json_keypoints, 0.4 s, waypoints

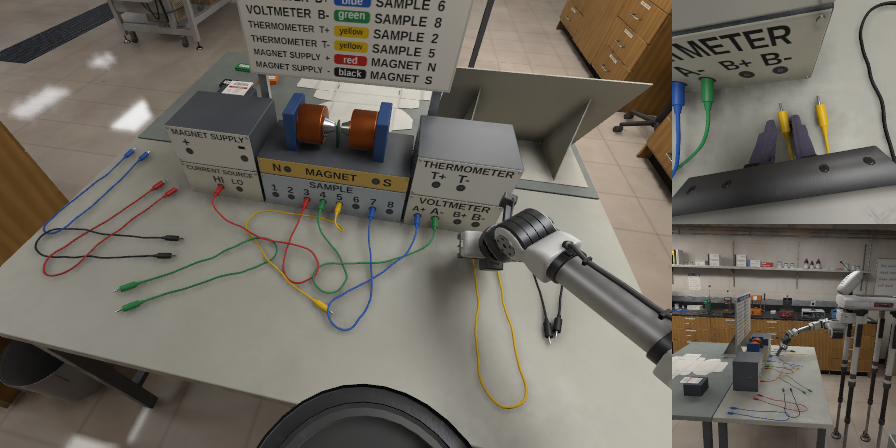R 728 -187 16, 49 5 -87, 12 -99 1, 22. Base. Head 12 49. Camera 247 16 599, 65 14 -75, 21 -98 0
{"arm": {"points": [669.0, -193.0, 120.5, 725.7, -166.4, 16.1, 730.5, -207.9, 16.4]}, "base": [0.0, 0.0, 0.000], "head": [0.209, 0.849]}

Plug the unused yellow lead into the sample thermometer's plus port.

{"arm": {"points": [669.2, -193.0, 120.3, 727.1, -177.2, 15.9, 729.4, -197.1, 16.1]}, "head": [0.211, 0.847]}
